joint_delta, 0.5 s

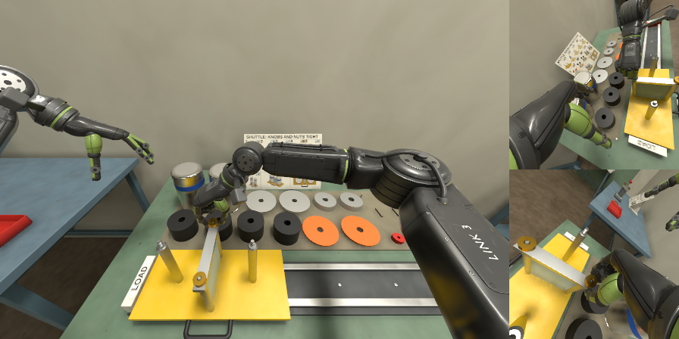R joints 98 13 -94 89 110 -52 -17, 422 119 229, -2 1 -100, 0 100 1, 18, tips 13 23 124, 17 69 126, 6 44 70, -10 42 62, -22 41 56. L joints 85 59 -46 76 108 -101 -20, 474 336 374, -19 -15 -97, -64 77 0, 96, tips 15 12 123, 21 -106 124, 4 -106 125, -13 -107 122, -28 -104 102. Torso joints 396. Base. Head 0 34. Camera 111 3 617, 82 0 -57, 0 -100 0

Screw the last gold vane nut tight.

R500499500499500500500482t493518499i508482497m500500500r500500500l500500500 L500500500499500500500500 B500500500 E501500
